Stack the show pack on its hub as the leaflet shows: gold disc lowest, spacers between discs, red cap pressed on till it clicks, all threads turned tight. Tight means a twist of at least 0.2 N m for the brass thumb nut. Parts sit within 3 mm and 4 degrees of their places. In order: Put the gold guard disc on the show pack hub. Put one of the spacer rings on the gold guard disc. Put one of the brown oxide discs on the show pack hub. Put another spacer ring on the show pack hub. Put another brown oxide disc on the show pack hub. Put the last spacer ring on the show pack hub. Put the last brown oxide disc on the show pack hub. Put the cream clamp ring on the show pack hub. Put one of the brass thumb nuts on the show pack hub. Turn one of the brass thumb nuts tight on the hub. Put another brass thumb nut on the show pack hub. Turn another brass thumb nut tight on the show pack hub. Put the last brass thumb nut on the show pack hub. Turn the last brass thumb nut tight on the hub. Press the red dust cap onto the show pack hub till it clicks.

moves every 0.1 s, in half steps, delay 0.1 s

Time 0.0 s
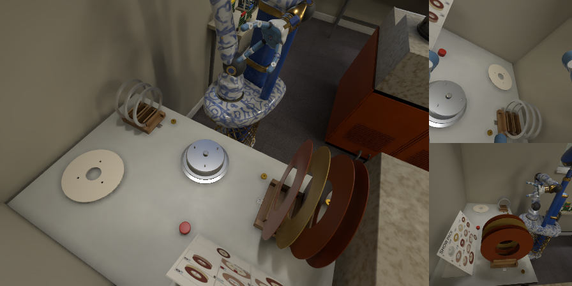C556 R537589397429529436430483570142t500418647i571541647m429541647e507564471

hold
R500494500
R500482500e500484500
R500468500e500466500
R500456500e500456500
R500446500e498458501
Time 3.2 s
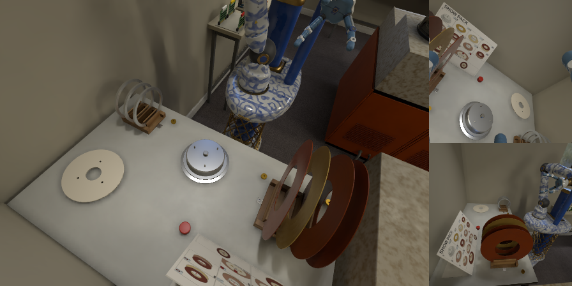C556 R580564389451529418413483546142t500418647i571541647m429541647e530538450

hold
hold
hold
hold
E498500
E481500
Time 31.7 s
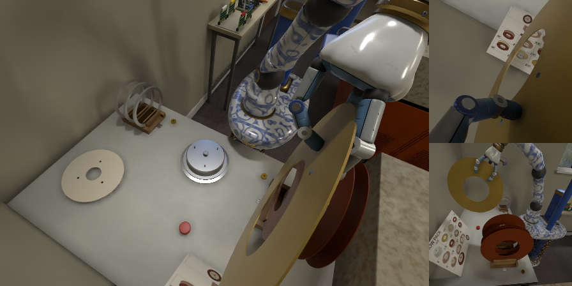C556 R530552286464587467580511441062t500517626i539531647m461532647e565541375

hold
hold
hold
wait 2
R500494500
hold
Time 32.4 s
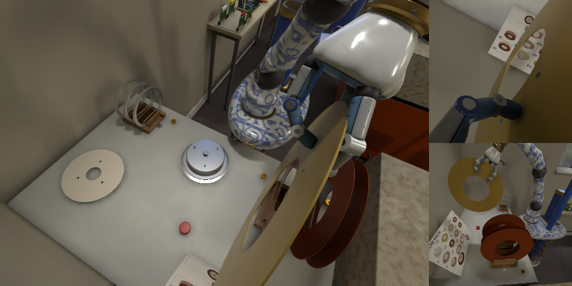C556 R530552286464587467580511441062t500517627i539531647m461532647e565541375

hold
hold
B498499500
B490494500
B479488500
B469482500
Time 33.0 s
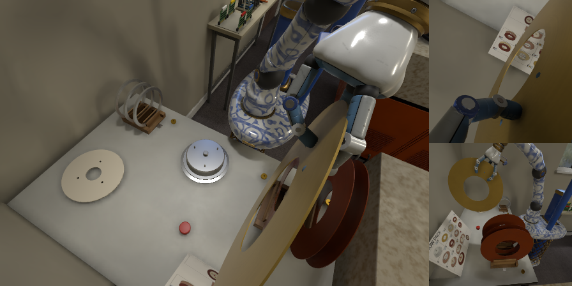C556 R530553289464587467580511441062t500517626i539531647m461532647e565541380

B462477500
R500496503497500500500 B458474500
B456474499
B458476499
B464479500
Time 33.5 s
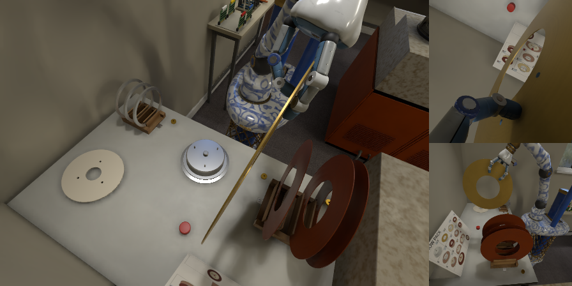C556 R528552315464587467580510441061t500516627i539531647m461532647e563541406

B473483500
B483489500
hold
hold
hold
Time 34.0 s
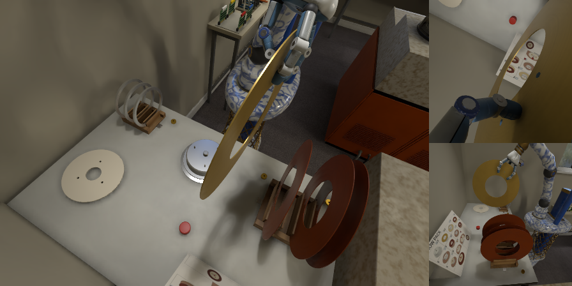C556 R528552326464587467580510441062t500517626i539531647m461532647e563541415

hold
hold
hold
hold
hold
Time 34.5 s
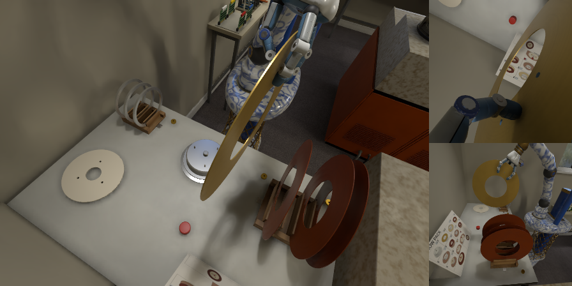C556 R528552326464587467580510441061t500516627i540531647m461532647e563541415

R500504503500498503500
R500516503502498506500
R497532505503496510500
R496548508506492516500
R496568514508490522500
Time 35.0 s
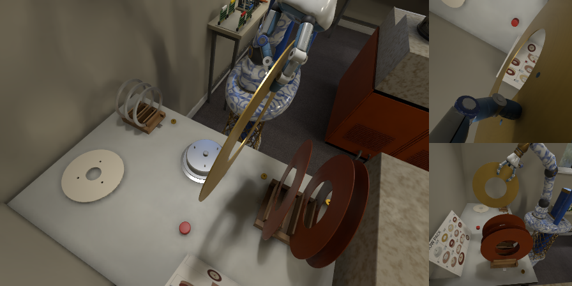C556 R527558326460586468581516443062t500516627i540531647m461532647e564539420

R497588518510488528500
R498600523511486532500
R501604526513486534500
R506606529516488534500
R509608529518488534500
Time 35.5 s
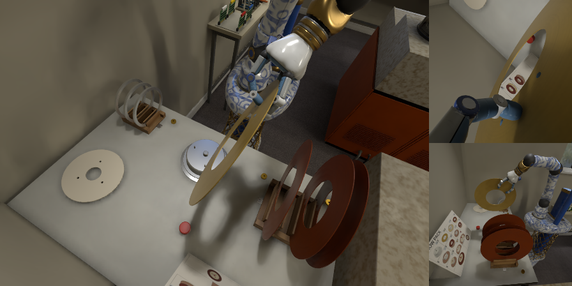C556 R525583332441576471578544456063t500517626i540531647m461532647e565535432

R510606531518490534500
R510606533518492534500
R511604535518492534500
R512600537518494534500e546518461
R515598540518496534500e558526451
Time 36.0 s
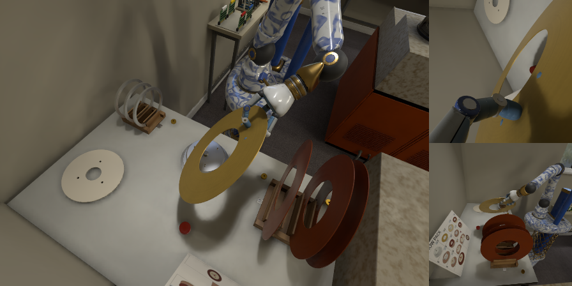C556 R527611340422558477563573472063t500517626i540532647m462532647e572538426

R519596541517496536500e567534443
R519594541517496536500e573544438
R520592543517498536500e582560433
R520590543515498537500e590576432
R519586544514498535500e593590437
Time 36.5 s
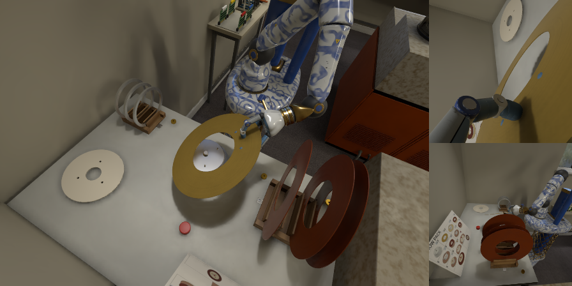C556 R532637351408533481536592487064t500517626i540533646m461533646e593552409

R517584545512498537500
R517582545512498537500
R505574537511500535500
R492566531509500529500
R483556517504500517500
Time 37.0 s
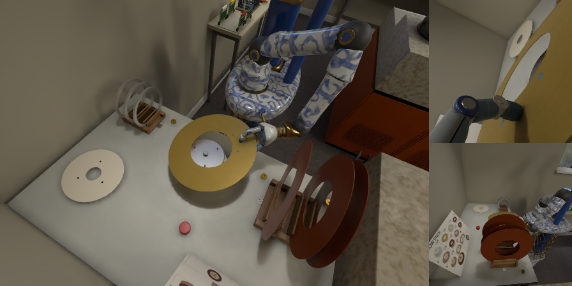C556 R534658362402504482505600498064t500517626i540534646m461534646e613581396

R483548504
R489534499
R494522500
R498510501
R500502500
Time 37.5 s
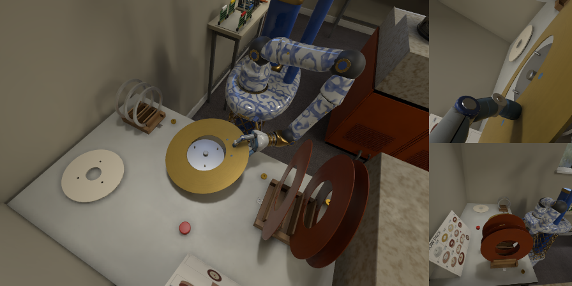C556 R531668363402500481501600499064t500517626i540534646m461534646e615591392

hold
hold
R500504503501500507500
R500512503501500510500
R501518502499500511500
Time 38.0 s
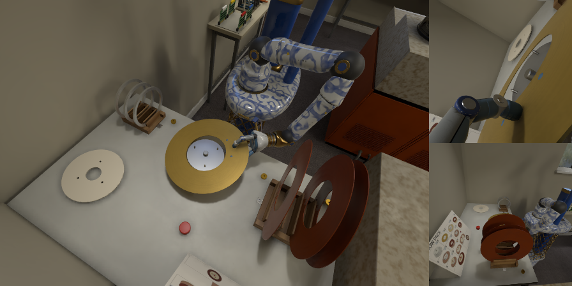C556 R531669364402499481499600500065t500517626i540534646m461534646e615594391

R500522503499500511500
R503518503499500508500
R505514503500500506500
R508510504
R507512502
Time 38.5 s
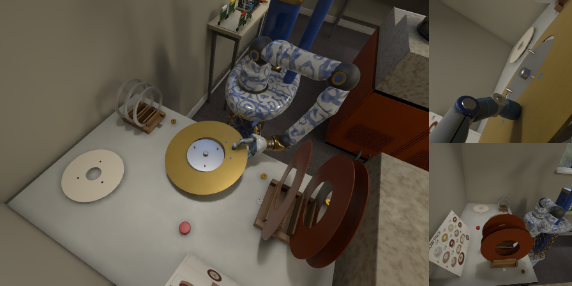C556 R532674364402494482494600499064t500517626i540534646m461534646e617601390

R507514502
R506514500
R506514500
R506516500
R504514502
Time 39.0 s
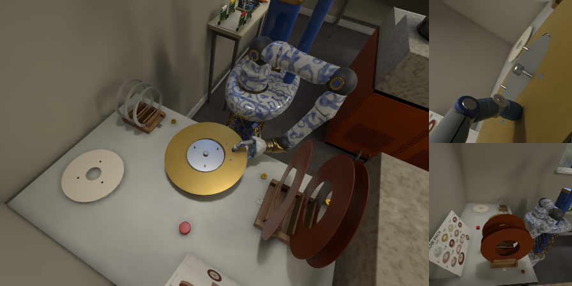C556 R533678364402493482493600499065t500518626i539534646m461534646e617606389

R504512502
hold
hold
hold
R503504500
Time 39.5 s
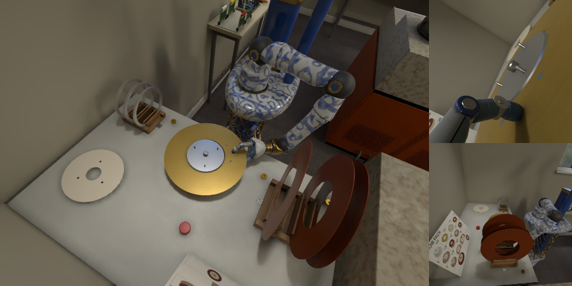C556 R533680364402493482493600499065t500518625i540533646m461533646e617608389

R503508500500500497500
R500512500502500493500
R498514501502500490500
R498514501501500492500
R500510500500500494500
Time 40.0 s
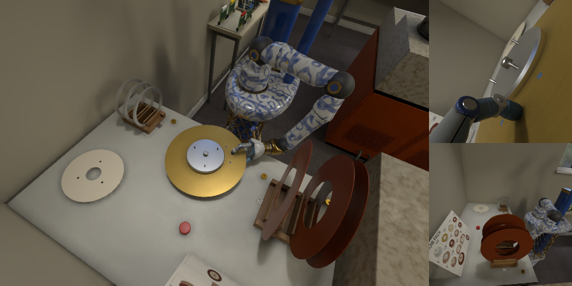C556 R532684364402498482498600500064t500517626i540533647m461533646e616608388

hold
hold
hold
Rt500483517i508505500m490506500
Rt500477520i512507500m485509499
Rt500477518i517506498m482506498
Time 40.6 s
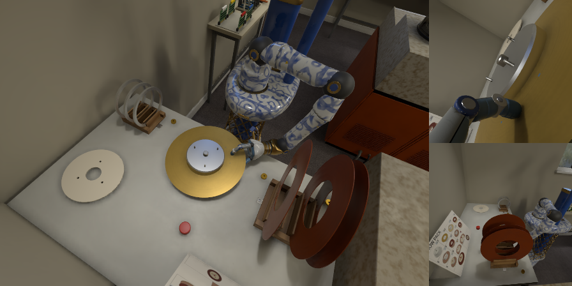C556 R532685364402499482499600500066t500506639i545536647m454537647e616607388

R500500500500500497500t500481509i515502498m484503497
Rt500483506i508497499m492497499
Rt500482505i497492500m503492501
Rt500488503i491492501m515489502
Rm517494502
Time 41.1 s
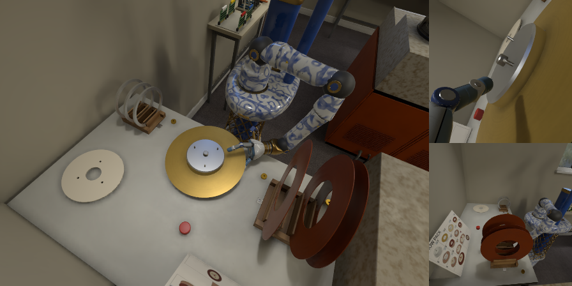C556 R533685364402500482500600500084t500477651i554533646m446534646e616607388

Rm520498500
Rm519500499
Rt500499500m513502499
Rt500499501m501502501
Ri497497500m487502501
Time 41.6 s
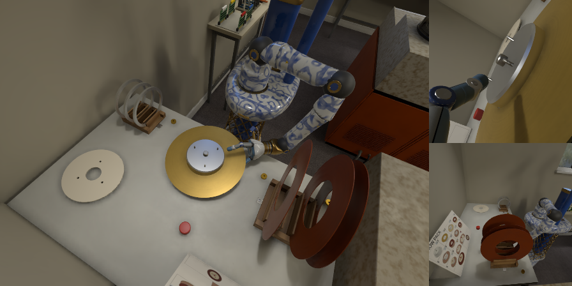C556 R533685364402501482501600500073t500475651i551532646m467535646e616607388

R503502500500500497500m481499500
R511504501502500493500m478498499
R524508503504500489500m487499499
R535514507504500483500
R547516510505500475500m504501500
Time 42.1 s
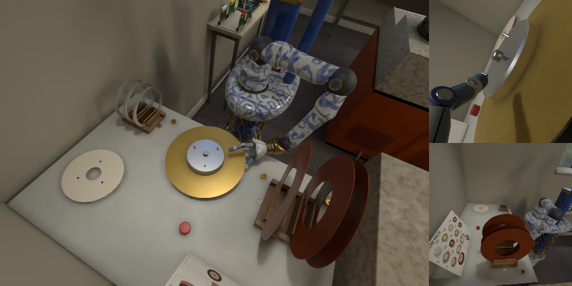C556 R537687365402509482509600502084t500474652i549531646m444534646e616603389

R556516510505500469500m512501500
R563504512507500465500m509500501
R563488512506500464500
R547458510506500466500
R527434504505502469500t500503498m499499500
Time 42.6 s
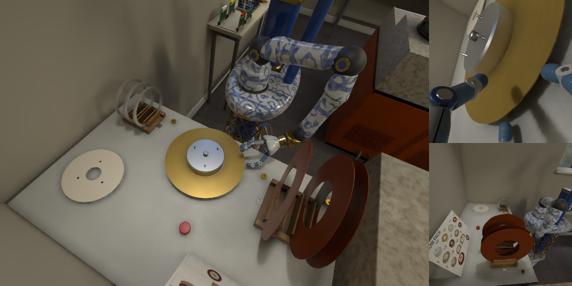C556 R553686368410539482538592507078t500474652i549530646m454535647e612581394

R508430501505502475500t500506497m498497500
R497438500504500483500t500506496m497496500
R497456500502500490500t500504497m498496500
R497472500502502496500t500502498m498498500
R497488500502502499500t500501499m499499500
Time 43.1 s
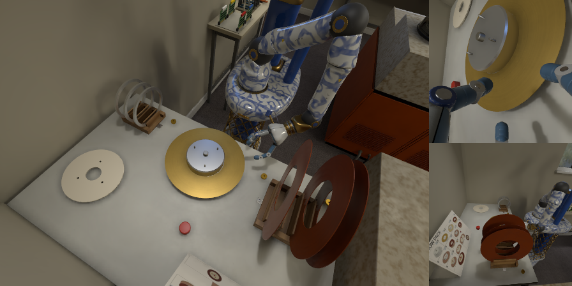C556 R554672368416553484552585510072t500482647i549530646m451530647e600561401

Rm499499500
R500498500
hold
Rt500499500i497497501m502499500
R494494500499500498500i493494501m507496500
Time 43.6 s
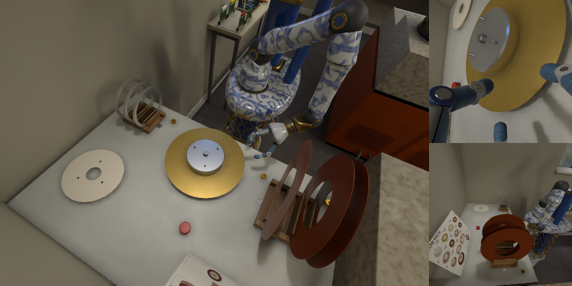C556 R553672368416553485552585510072t500482647i548529646m450529647e599561402

R489486499t500499500i490493501m510494500
R477474498498502494500i490494500m510494500
R466462497495506491500i490494500m510494500
R452446496493508488500i489494500m510494500
R442434496493508485500i489494500m511494500
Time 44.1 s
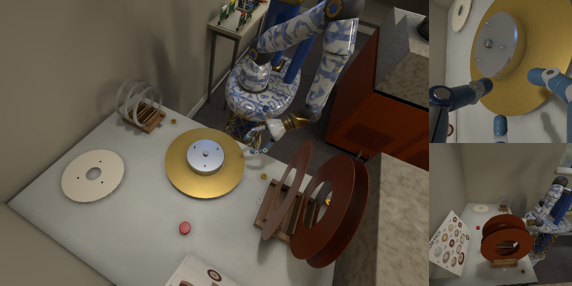C556 R546663367420558485558582505050t500481647i534520647m464520647e590552407

R433428499492508481500i489494500m511494500
R429424502489508481500i489493500m511494500
R424422506489508481500i489494500m511493500
R422422513489508481500i495497500m507496500
R420426520489508481500i496498499m506497499
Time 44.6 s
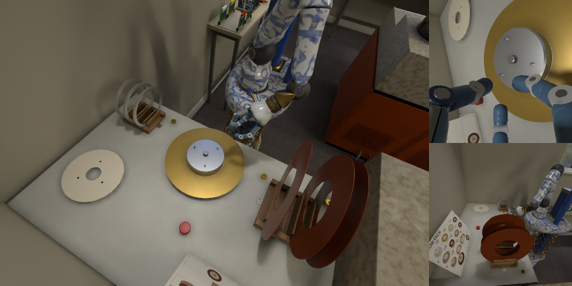C556 R527644368431571485572569494026t500481647i519511647m480512647e567536429

R420430526489508481500m504498499
R418436533488508479500
R417442538488508479500i499499500
R417448547486508480500e461506603
R416454552485508479500
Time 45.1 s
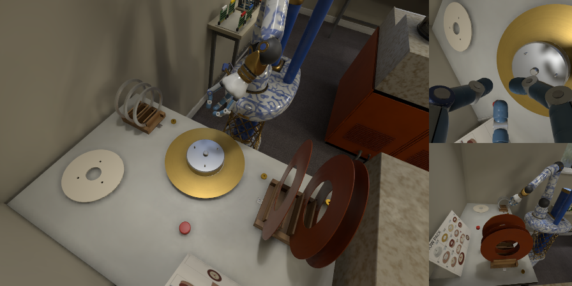C556 R506627378445581481584552481022t500481647i517510647m483510646e553533458

R417466560485508479500
R415476564485508479500
R417490570488508479500
R419500571488508479500e465526561
R419510571489508481500e455530556
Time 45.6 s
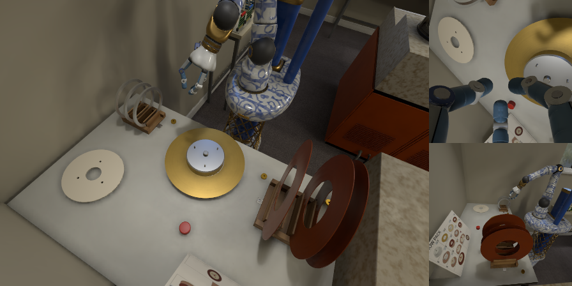C556 R484623395462588472591529469022t500481647i517509647m484510646e545539479

R417518570490508479500
R418524567490508479500
R417532562492508478500
R417538557495508478500
R418544551496506477500
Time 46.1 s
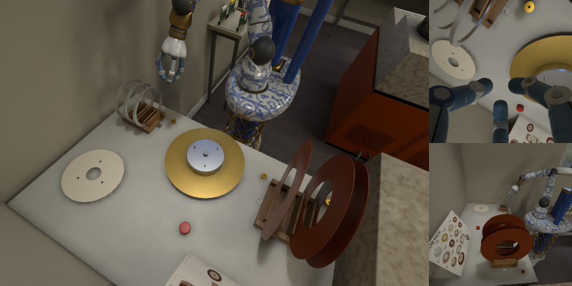C556 R462630412479592466592507462022t500481647i517509647m484510646e528551492

R424548546498506479500
R430546541497506481500
R442538531497504484500
R454530523498504488500
R469520516499504493500
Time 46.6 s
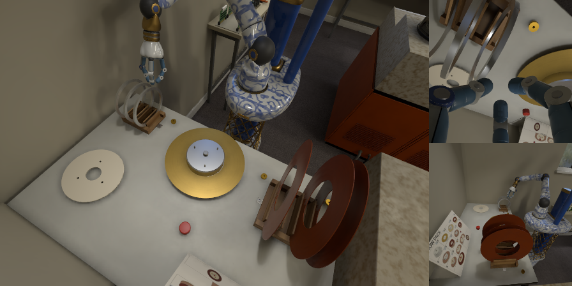C556 R445642422495593463590488459022t500481647i517509647m484510646e510566496

R481510508500502497500
R491504505
R498500501500500500500
hold
hold
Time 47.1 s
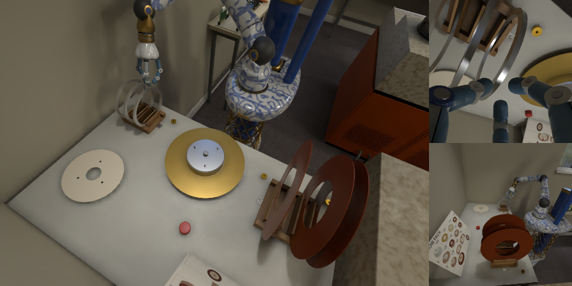C556 R443643424497593463590487458022t500481647i517509647m484510646e508569496

R500504497501500502500
R503510495501502502500
R505518490503502503500
R507524489504502505500
R501526492502504506500
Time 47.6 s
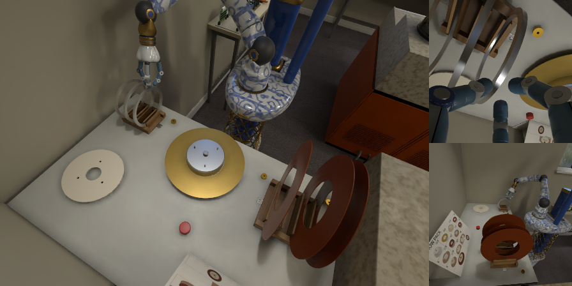C556 R443647422494593465589489457022t500481647i517509647m484510646e508568495

R495526494502504506500
R492520496
R493514498503500503500
hold
hold
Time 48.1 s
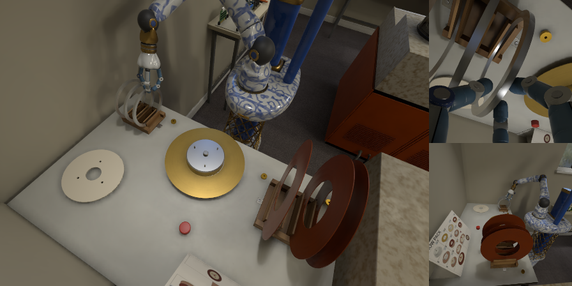C556 R442652421490594467589493455022t500481647i517509647m484510646e506568493

hold
hold
hold
R500502500
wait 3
Rt500514498
hold
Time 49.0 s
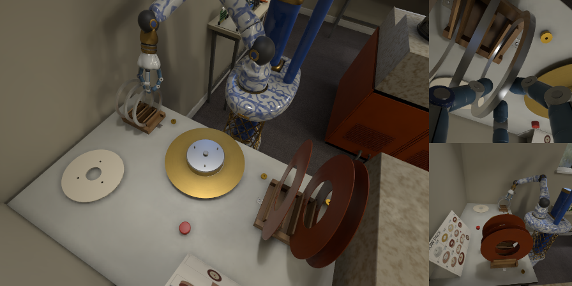C556 R442652421490594467589493455022t500482647i517509647m484510646e506568493

Rt500513497
Rt500515494
Rt500518492m500498500
Rt500519491
Rt500519489
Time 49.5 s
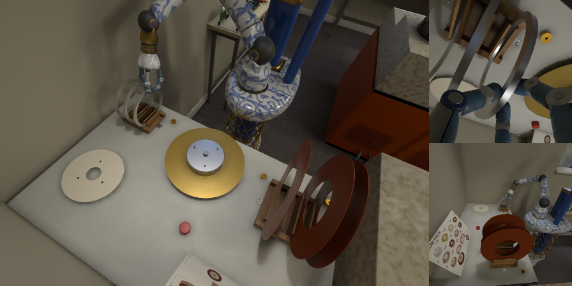C556 R442652421490594467589493455017t500495646i517515647m484515647e506568493

Rt500518487
hold
hold
hold
R500490500
R500482500
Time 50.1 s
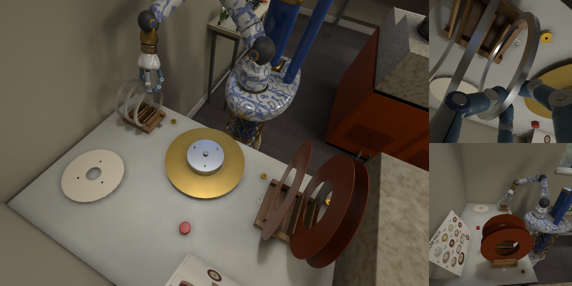C556 R442652421490594467589493455017t500499643i517518648m484518647e506568493

R501470502
R500460500
R500464500
R500476500
R498488501
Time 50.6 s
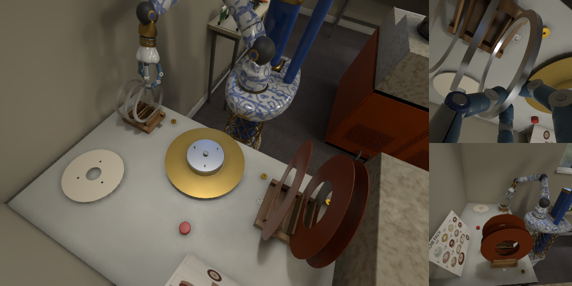C556 R442644421490594467589493455017t500499643i517518648m483518648e509565493

hold
R500498500
hold
hold
R500490500
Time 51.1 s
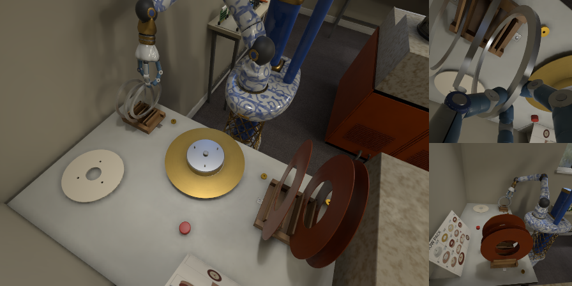C556 R442643421490594467589493455018t500500642i517519648m483519648e509565493

R500480500
R502462499500500503500
R503446497502500506500
R514436491507498515500
R527434482511494525500
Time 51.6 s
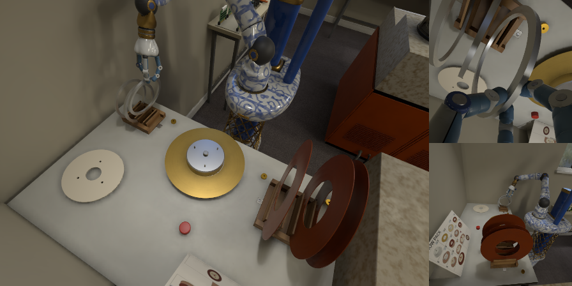C556 R442634421487594468589497455018t500500642i517519648m483519648e514560492

R551444465513492531500
R570458449516490531500e587422448
R581476435517490530500e590424430
R583492425516492528500e584436419
R579506420516492526500
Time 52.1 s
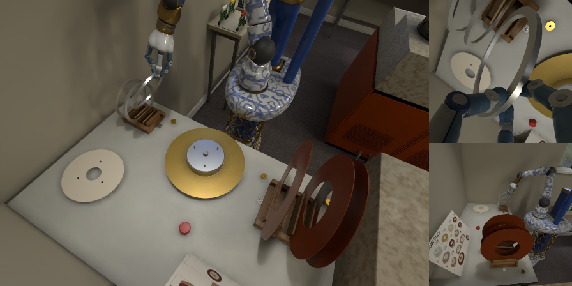C556 R458623409463591479589528464018t500500642i517519648m483519648e536540476

R577514417518492524500
R571522414518492524500
R570530415518494521500
R571540419517494523500
R572546424516494526500
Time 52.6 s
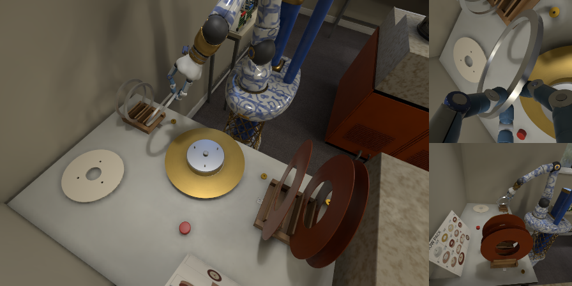C556 R477629386444582491582553476018t500500643i517519648m483519648e554533445

R573550431516496528500e586522370
R575554437516496531500e606540369
R576552447514494535500e618558385
R576552457512494537500e623572404
R578550466510492536500e626584423
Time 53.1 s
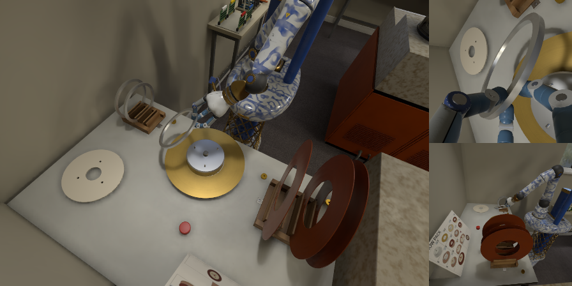C556 R497643370423563499563577489018t500500643i517519648m483519648e582546412

R579550473507492536500
R580552483505492537500
R578552490505490537500
R576552497505490537500
R574552498503490537500
